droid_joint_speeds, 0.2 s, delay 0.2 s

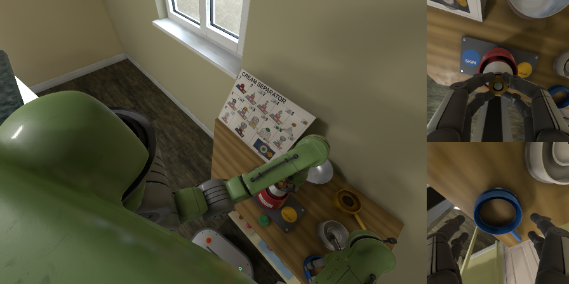R joints 15 -32 38 96 112 143 155, 298 -309 825, -19 -16 -97, 65 -76 0, 115, tips 18 -66 146, 18 65 147, -18 65 147, -18 -65 147. L joints -31 -4 52 68 68 -158 -170, 447 -25 940, 0 0 -100, 0 -100 0, 10, tips 19 13 145, 18 -13 145, -18 -13 145, -18 14 145. Torso joints 757. Base. Camera 89 42 1592, 45 34 -83, 61 -79 0

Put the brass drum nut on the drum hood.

[0.00, 0.00, 0.00, 0.00, 0.00, 0.00, 0.00, 0.09, 0.000, 0.000, 0.000, 0.000, 0.000, 0.000, 0.000, 0.000, 0.000, 0.000, 0.000, 0.000, 0.01, -0.14, 0.32, -0.28, -0.27, 0.31, 1.24, 0.70, 0.004, 0.009, 0.000, 0.000, -0.017, -0.002, 0.000, -0.012, 0.001, 0.000, 0.007, 0.001, 0.000, 0.000, 0.000, 0.00]
